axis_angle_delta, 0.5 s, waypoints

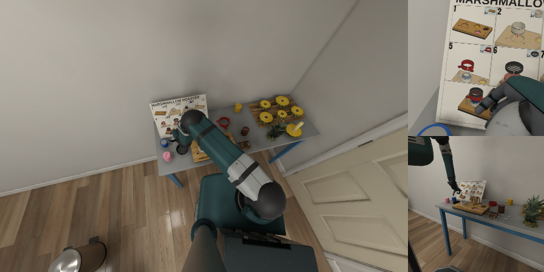R 465 482 955, -8 60 -80, 99 14 0, 47, tips 15 4 125, 15 89 126, 6 44 74. Base. Camera 5 180 1871, 48 5 -87, 10 -100 0

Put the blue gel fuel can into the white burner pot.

position: -1.3 5.6 -4.6; rotation: 0.08 0.04 1.00 4.0; gripper: 4.8; thumb: 0.0 0.0 0.0; index: 0.0 0.0 0.0; middle: 0.1 0.0 0.0
